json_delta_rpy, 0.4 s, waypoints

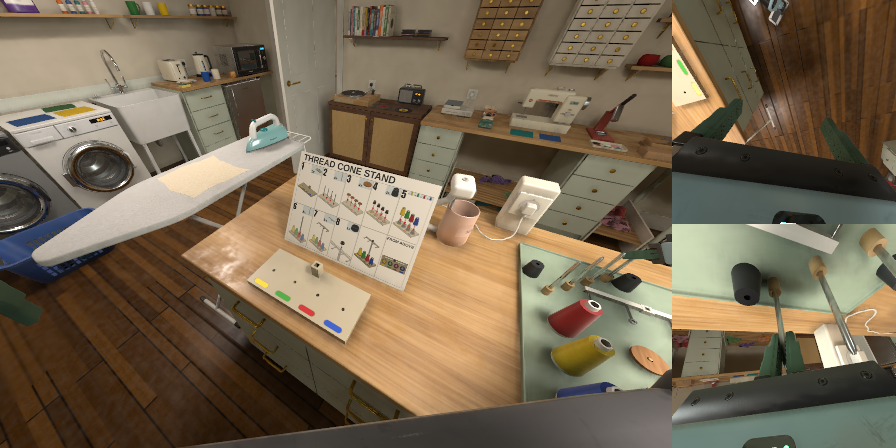R 451 -819 110, 61 -5 -79, 10 100 1, 7. L 280 396 311, 0 0 -100, -43 90 0, 110. Base. Camera 147 -8 565, 74 -7 -67, -10 -100 0

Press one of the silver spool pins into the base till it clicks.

{"right": {"position": {"x": 0.0, "y": -0.1, "z": 31.0}, "rotation": {"roll": 0.1, "pitch": 0.0, "yaw": 0.0}, "grip": 0.00}, "left": {"position": {"x": 0.1, "y": -0.2, "z": 0.2}}, "base": {"forward": 0.0, "left": 0.2, "turn_left": 0.0}}
